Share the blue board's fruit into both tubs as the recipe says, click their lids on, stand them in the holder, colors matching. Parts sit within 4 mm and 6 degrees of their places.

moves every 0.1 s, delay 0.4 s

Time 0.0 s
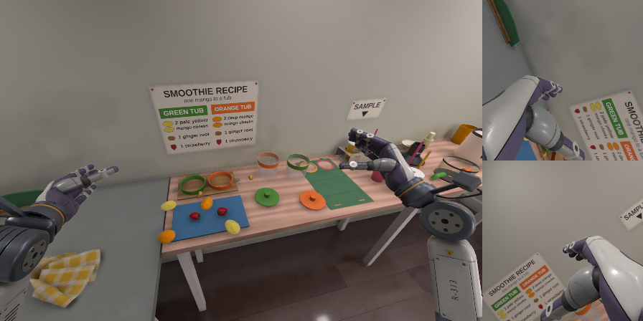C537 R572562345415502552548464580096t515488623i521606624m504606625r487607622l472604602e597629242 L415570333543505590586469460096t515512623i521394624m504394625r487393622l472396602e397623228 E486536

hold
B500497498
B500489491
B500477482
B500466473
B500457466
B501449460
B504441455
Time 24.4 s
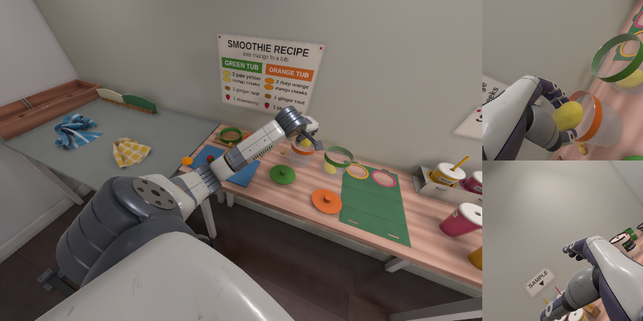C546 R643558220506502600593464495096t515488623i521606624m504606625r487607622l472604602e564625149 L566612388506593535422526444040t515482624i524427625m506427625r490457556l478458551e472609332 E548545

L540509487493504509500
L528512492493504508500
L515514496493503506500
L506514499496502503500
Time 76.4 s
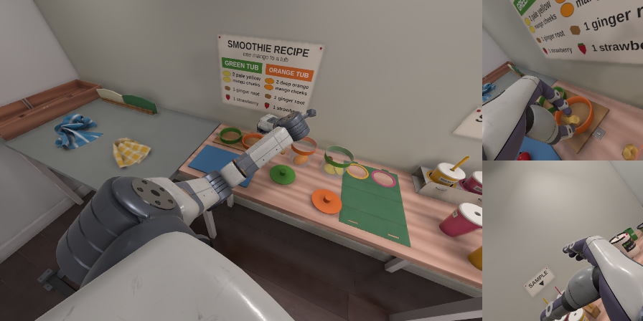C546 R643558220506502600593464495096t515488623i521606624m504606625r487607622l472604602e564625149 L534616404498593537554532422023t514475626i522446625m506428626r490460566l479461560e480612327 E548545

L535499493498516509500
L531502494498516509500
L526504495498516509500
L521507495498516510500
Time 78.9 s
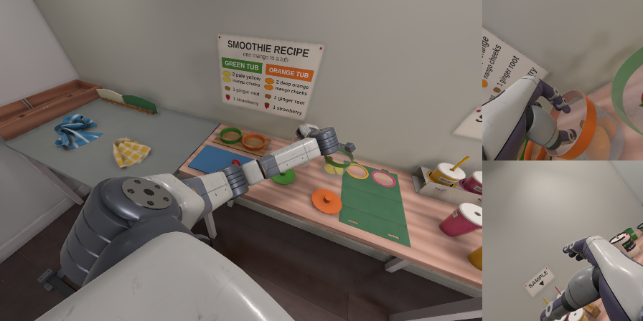C546 R643558220506502600593464495096t515488623i521606624m504606625r487607622l472604602e564625149 L568624397486592537481534408031t514481625i521441625m506428626r490460566l479461560e493606329 E548545

Li500498500
L500499500i500498500
L500493500i500498500
L500485500i500498500
L500479500500500499500i500498500
L499476500500501498500i500498500
L496477501500505495500i500498500
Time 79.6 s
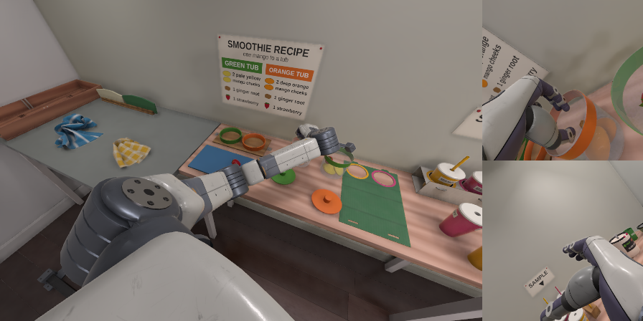C546 R643558220506502600593464495096t515488623i521606624m504606625r487607622l472604602e564625149 L568624397486592537481534408031t514479625i521438625m506428626r490460566l479461560e493606329 E548545

L492481503499509492500i500498500
L484486507497511490500i500498500
L478491510495513490500i500497500
L474499512493514492500i500497500
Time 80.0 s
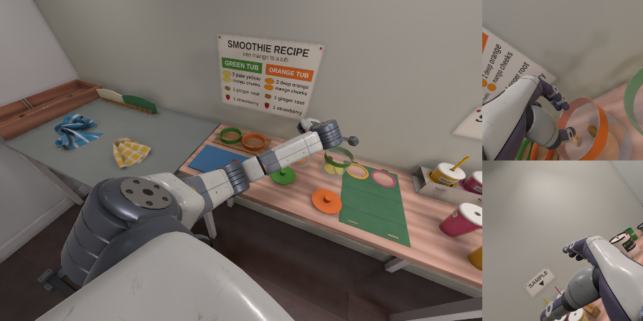C546 R643558220506502600593464495096t515488623i521606624m504606625r487607622l472604602e564625149 L568616397488592537481534408032t514479625i521435625m506428626r490460566l479461560e493604331 E548545

L473507513492514493500i500497500e458498507
L474516513490513495500i500497500
L477521512488513497500i500497500
L481526510486512498500
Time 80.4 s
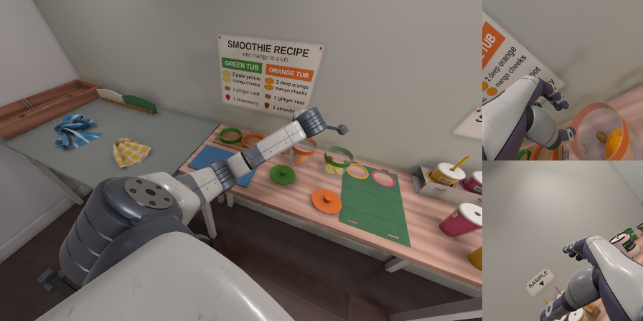C546 R643558220506502600593464495096t515488623i521606624m504606625r487607622l472604602e564625149 L563610399505594534471534410034t514479625i521433625m506428626r490460566l479461560e481605333 E548545

L484530508486510498500
L489531506487508499500
L494528505489507500500
L498523503491506501500
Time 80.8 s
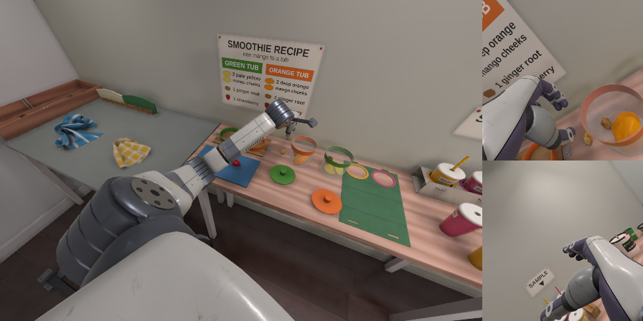C546 R643558220506502600593464495096t515488623i521606624m504606625r487607622l472604602e564625149 L553615404517597518456524413036t514479625i521429625m506428626r490460566l479461560e466604336 E548545

L500517501493504501500
L500510500
hold
hold
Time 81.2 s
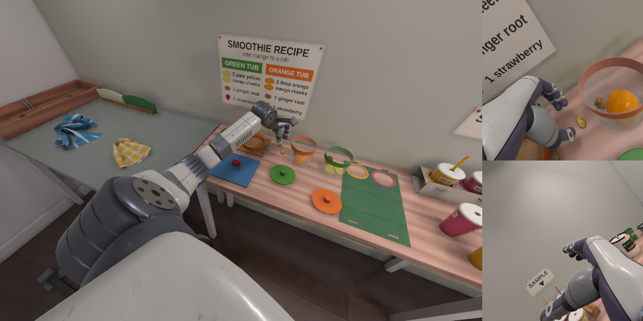C546 R643558220506502600593464495096t515488623i521606624m504606625r487607622l472604602e564625149 L547628406519598497445508417036t514479625i521428625m506428626r490460566l479461560e462603336 E548545

hold
L503502501501498503500t501503500i503497500m500496500
L507506501503495507500
L511510502504494509500i502497500
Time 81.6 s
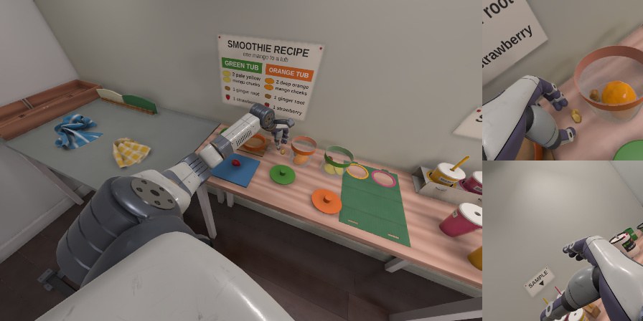C546 R643558220506502600593464495096t515488623i521606624m504606625r487607622l472604602e564625149 L547633406518598490442503418036t514479625i521428625m506428626r490460566l479461560e464603337 E548545

L513514502504494510500
L509516502503495508500
L505516501502497505500
L501514500
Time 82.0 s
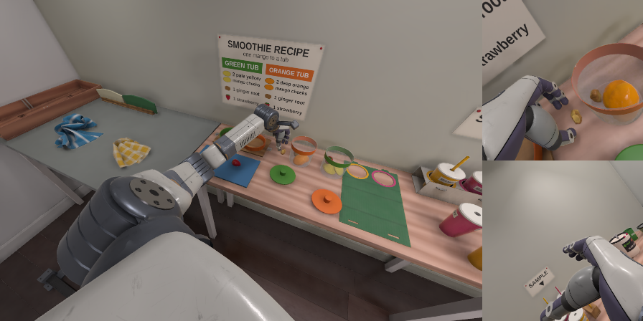C546 R643558220506502600593464495096t515488623i521606624m504606625r487607622l472604602e564625149 L549634406513599493446501416041t514481625i524425625m506425626r490460566l479461560e466603337 E548545

L500511500
L500506500
L500502500
hold
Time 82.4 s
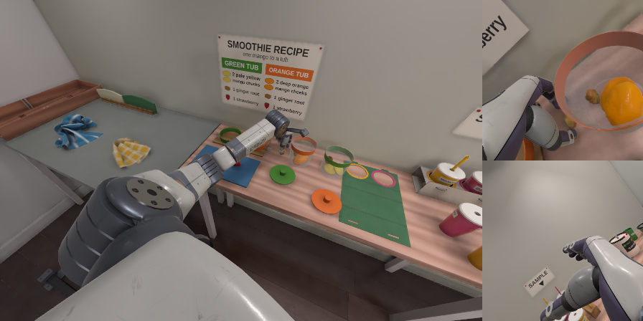C546 R643558220506502600593464495096t515488623i521606624m504606625r487607622l472604602e564625149 L552641407503600497451499413043t514482625i524424625m506424626r490460566l479461560e473603337 E548545

hold
Lt501494500i500505500m500505500
hold
Lt500494500i500505500m500505500
L501500500t500495500i500505500m500505500
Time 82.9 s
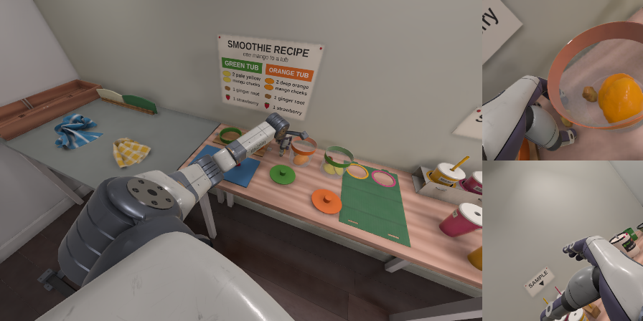C546 R643558220506502600593464495096t515488623i521606624m504606625r487607622l472604602e564625149 L552643407503600498451499413043t514482625i524424625m506424626r490460566l479461560e473604336 E548545

Lt500496500i500505500m500505500
Lt500496500i500505500m500505500
Lt500500499i500505500m500501500
Li500505500
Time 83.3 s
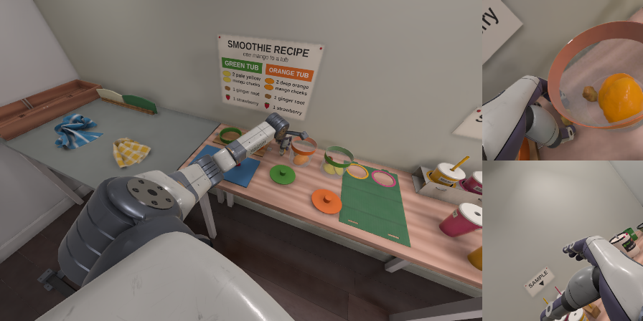C546 R643558220506502600593464495096t515488623i521606624m504606625r487607622l472604602e564625149 L552643407503600498451499413031t515476625i524430625m506429625r490460566l479461560e473604336 E548545

Lt500496499i500501500m500503499
Lt501490498i500501499m500505498r500500498l500500499
Lr500500497l500500497
Li499503499
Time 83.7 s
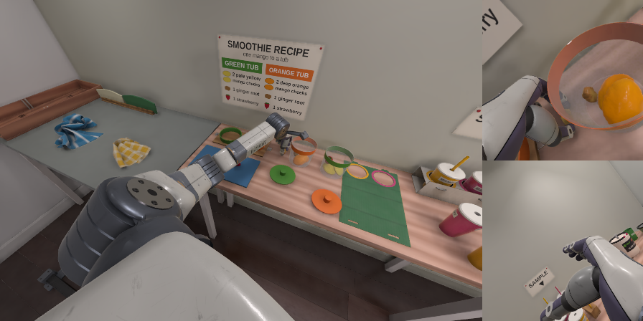C546 R643558220506502600593464495096t515488623i521606624m504606625r487607622l472604602e564625149 L552643407503600498451499413026t515474624i524435626m506433626r490460566l479461560e474604336 E548545

Li499505499r500500497l501500497
Lt501492499r499500497
Lm500504499l501499498
Lt501491498r500500497l500500498
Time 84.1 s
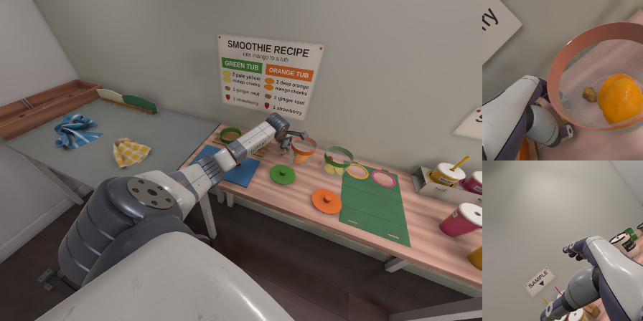C546 R643558220506502600593464495096t515488623i521606624m504606625r487607622l472604602e564625149 L552643407503600498451499413023t515472624i524434625m506434625r491460564l479461558e474604336 E548545

Ll500500498
Lr500499497l500500498
L500499500t501491498r500499497l500499498
L500497500
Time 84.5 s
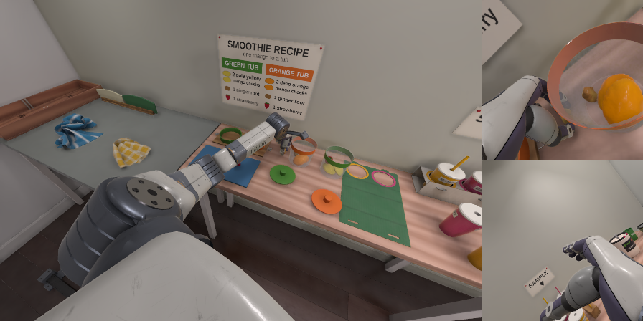C546 R643558220506502600593464495096t515488623i521606624m504606625r487607622l472604602e564625149 L552643407503600498451499413023t515472624i524435625m506434625r490460561l479460555e474604336 E548545

L499493500m500505498r500499498l500499499
L499488500t501490497i499505498l500499499
L499483501i499506498r499499499
L498480501t501489497r499499499l500499499
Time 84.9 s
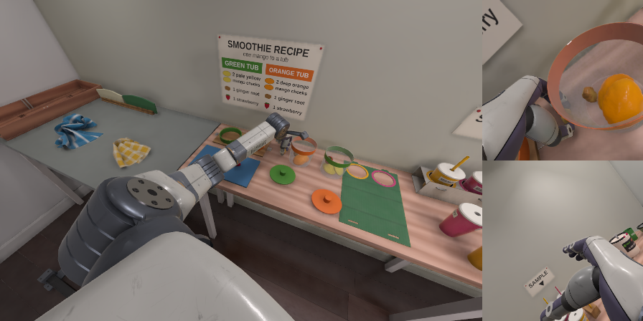C546 R643558220506502600593464495096t515488623i521606624m504606625r487607622l472604602e564625149 L552643407503600497451499413023t515472624i524435626m506434625r490459558l479460552e474604336 E548545

L498484501
L499493500
Lm500506499r500499500
Lm500506498
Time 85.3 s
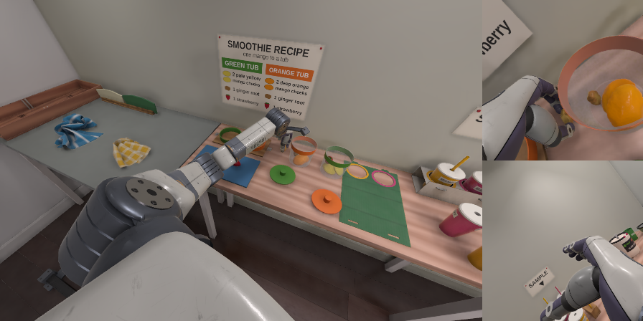C546 R643558220506502600593464495096t515488623i521606624m504606625r487607622l472604602e564625149 L551637407503600498451499413022t515472624i524435625m506434625r490458556l478459551e473602337 E548545

hold
hold
L500491500502500499500
L500481499505500497500
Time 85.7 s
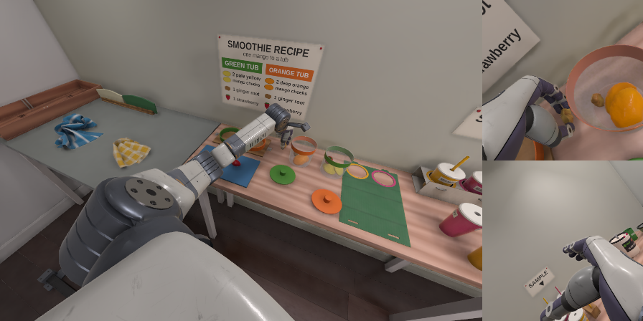C546 R643558220506502600593464495096t515488623i521606624m504606625r487607622l472604602e564625149 L551634407503600498451499413022t515472624i524435625m506435625r490457556l478458551e473601338 E548545

L501471497507500495500
L503464494508501493500
L509456490511501492500
L515453485513501491500
